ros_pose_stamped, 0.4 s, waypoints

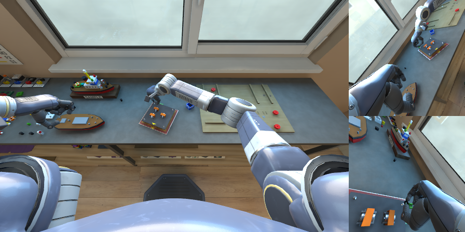R 576 123 53, 1 1 -100, 70 71 1, 3, tips 18 34 106, 19 58 108, 6 45 65, -10 42 57, -22 41 52. L 344 420 232, 0 -1 -100, -88 48 0, 21, tips 17 -22 107, 17 -72 108, 6 -43 74, -10 -40 66, -21 -39 60. Base. Head 0 57. Camera 103 2 630, 54 0 -84, 0 -100 0
right_pose: {position: {x: 0.5757, y: 0.1234, z: 0.0532}, orientation: {x: 0.380, y: 0.925, z: 0.007, w: 0.002}}
right_gripper: {position: 0.0027}
right_thumb: {thumb_x: 0.0175, thumb_y: 0.0336, thumb_z: 0.1061}
right_index: {index_x: 0.0187, index_y: 0.0581, index_z: 0.1078}
right_middle: {middle_x: 0.0064, middle_y: 0.0446, middle_z: 0.0646}
right_ring: {ring_x: -0.0101, ring_y: 0.0420, ring_z: 0.0573}
right_little: {little_x: -0.0218, little_y: 0.0413, little_z: 0.0520}
left_pose: {position: {x: 0.3441, y: 0.4204, z: 0.2319}, orientation: {x: 0.508, y: -0.861, z: 0.003, w: 0.002}}
left_gripper: {position: 0.0205}
left_thumb: {thumb_x: 0.0170, thumb_y: -0.0222, thumb_z: 0.1066}
left_index: {index_x: 0.0167, index_y: -0.0720, index_z: 0.1075}
left_middle: {middle_x: 0.0061, middle_y: -0.0434, middle_z: 0.0742}
left_ring: {ring_x: -0.0097, ring_y: -0.0402, ring_z: 0.0663}
left_little: {little_x: -0.0214, little_y: -0.0391, little_z: 0.0597}
base: {forward: 0.0000, left: 0.0000, turn_left: 0.000}
head: {pan: 0.000, tilt: 1.000}

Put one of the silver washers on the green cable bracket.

right_pose: {position: {x: 0.5758, y: 0.1218, z: 0.0534}, orientation: {x: 0.380, y: 0.925, z: 0.007, w: 0.002}}
right_gripper: {position: 0.0000}
right_thumb: {thumb_x: 0.0172, thumb_y: 0.0365, thumb_z: 0.1042}
right_index: {index_x: 0.0193, index_y: 0.0545, index_z: 0.1061}
right_middle: {middle_x: 0.0064, middle_y: 0.0446, middle_z: 0.0645}
right_ring: {ring_x: -0.0106, ring_y: 0.0414, ring_z: 0.0580}
right_little: {little_x: -0.0215, little_y: 0.0413, little_z: 0.0519}
left_pose: {position: {x: 0.3441, y: 0.4202, z: 0.2320}, orientation: {x: 0.508, y: -0.861, z: 0.002, w: 0.002}}
left_gripper: {position: 0.0206}
left_thumb: {thumb_x: 0.0173, thumb_y: -0.0225, thumb_z: 0.1067}
left_index: {index_x: 0.0167, index_y: -0.0721, index_z: 0.1076}
left_middle: {middle_x: 0.0061, middle_y: -0.0432, middle_z: 0.0747}
left_ring: {ring_x: -0.0098, ring_y: -0.0405, ring_z: 0.0667}
left_little: {little_x: -0.0211, little_y: -0.0384, little_z: 0.0589}
